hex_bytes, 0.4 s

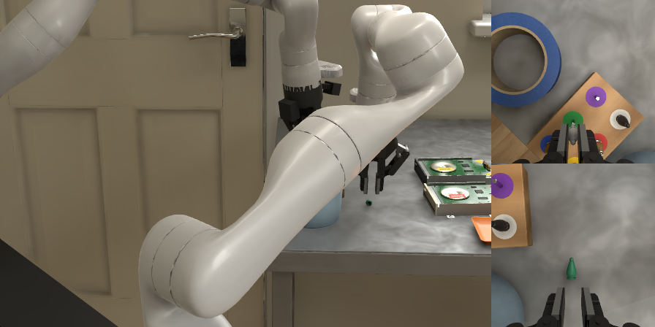R 231 574 1399, 1 98 18, 100 0 -8, 16. L 122 548 1518, 13 98 11, 67 0 -74, 8. Camera 633, 0 36 93, 100 1 0

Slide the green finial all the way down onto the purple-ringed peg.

8057F3851800800800D107DF809894800800800EEC
